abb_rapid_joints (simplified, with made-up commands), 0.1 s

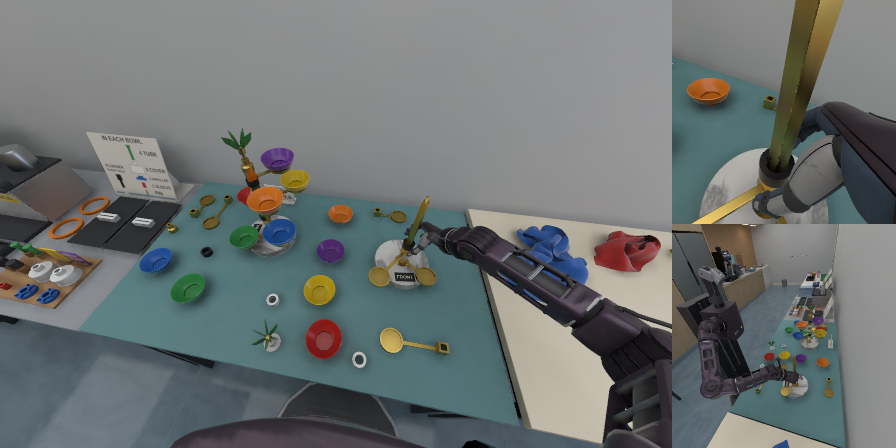R joints 50 52 -68 99 53 -38 60, 538 -135 124, 0 50 -87, 100 0 0, 56, tips 13 5 105, 20 74 105, 5 74 105, -8 34 54, -18 33 48. Torso joints 672. Base. Head 10 49. Camera 127 11 650, 64 11 -76, 17 -99 0
MoveAbsJ [49.6,52.5,-67.7,99.4,53.1,-38.2,60.3], v10, fine, tool0;
g_MoveTo 56.3;
Set_thumb [12.5,4.7,104.7];
Set_index [20.2,73.5,105.4];
Set_middle [5.0,73.6,105.2];
Set_ring [-8.5,34.3,54.3];
Set_little [-18.3,32.9,48.2];
Set_torso [672.4];
Set_base [0.0,0.0,0.0];
Set_head [9.7,49.3];

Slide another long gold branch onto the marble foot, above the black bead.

MoveAbsJ [50.0,53.0,-67.7,99.5,54.1,-38.2,59.6], v20, fine, tool0;
g_MoveTo 56.4;
Set_thumb [12.5,4.8,104.7];
Set_index [20.2,73.7,105.4];
Set_middle [4.9,74.6,105.1];
Set_ring [-8.5,34.4,55.1];
Set_little [-18.0,33.0,48.6];
Set_base [0.1,0.0,0.0];
Set_head [9.6,49.3];
